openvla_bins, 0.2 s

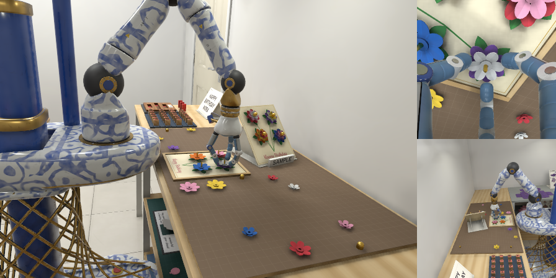R 55 66 939, -7 95 32, 98 2 18, 40, tips 0 -28 147, 24 14 147, -24 14 146. Base. Camera 402, 7 -95 -32

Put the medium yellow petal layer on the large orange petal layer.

128 120 126 128 128 128 79 128 126 128 130 129 128 126 129 128 128 128 128
